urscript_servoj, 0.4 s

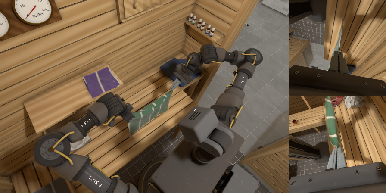R joints 138 80 -123 131 -56 33 -106, 381 -312 363, 10 65 -76, 99 -15 0, 2. L joints 116 17 -96 114 -59 22 98, 429 2 366, -5 -35 -94, 99 -15 0, 2. Torso joints 805. Base. Camera 110 244 1189, 36 -40 -85, -72 -70 2
servoj([2.4058, 1.4017, -2.1433, 2.2930, -0.9706, 0.5707, -1.8505]) # right
rq_move(251) # right
servoj([2.0182, 0.2966, -1.6748, 1.9975, -1.0246, 0.3779, 1.7130]) # left
rq_move(251) # left
set_torso([0.805])
set_base([0.000, 0.000, 0.0000])

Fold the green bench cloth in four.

servoj([2.2922, 1.5967, -2.2051, 2.2752, -0.8078, 0.6131, -2.0073]) # right
rq_move(250) # right
servoj([1.9724, 0.3172, -1.6946, 2.0821, -0.9830, 0.2901, 1.7498]) # left
rq_move(255) # left
set_base([0.000, 0.000, 0.0005])
